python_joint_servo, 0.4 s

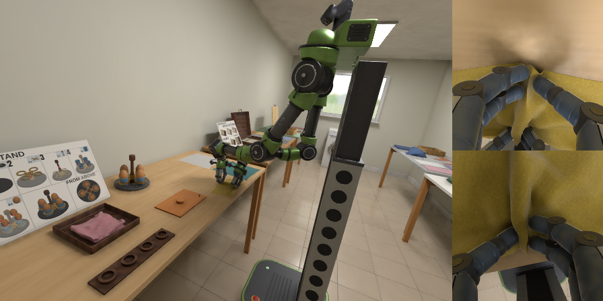R joints -30 -7 98 25 -65 117, 416 -8 839, 16 -11 -98, -11 -99 9, 7, tips 0 -16 145, 12 10 147, -12 7 147. L joints -22 21 64 35 -82 107, 515 -17 839, -13 10 -99, -7 -99 -9, 6, tips 0 14 145, 12 -7 147, -12 -11 146. Torso joints 728. Base. Camera 2 1130 1381, 39 -88 -26, -90 -43 11
right.servo_j([-0.523, -0.121, 1.719, 0.435, -1.132, 2.043])
right.gripper.move(0.007)
right.move_thumb(0.000, -0.016, 0.145)
right.move_index(0.012, 0.010, 0.147)
right.move_middle(-0.012, 0.007, 0.147)
left.servo_j([-0.386, 0.361, 1.125, 0.618, -1.428, 1.866])
left.gripper.move(0.006)
left.move_thumb(0.000, 0.014, 0.145)
left.move_index(0.012, -0.007, 0.147)
left.move_middle(-0.012, -0.011, 0.146)
torso.move(0.728)
base.move(0.000, 0.000, 0.000)

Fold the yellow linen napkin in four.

right.servo_j([-0.523, -0.119, 1.713, 0.434, -1.131, 2.043])
right.gripper.move(0.000)
right.move_thumb(0.000, -0.010, 0.145)
right.move_index(0.012, 0.001, 0.146)
right.move_middle(-0.012, 0.001, 0.147)
left.servo_j([-0.386, 0.364, 1.115, 0.614, -1.426, 1.864])
left.gripper.move(0.000)
left.move_thumb(0.000, 0.007, 0.145)
left.move_index(0.012, -0.001, 0.147)
left.move_middle(-0.012, -0.003, 0.147)
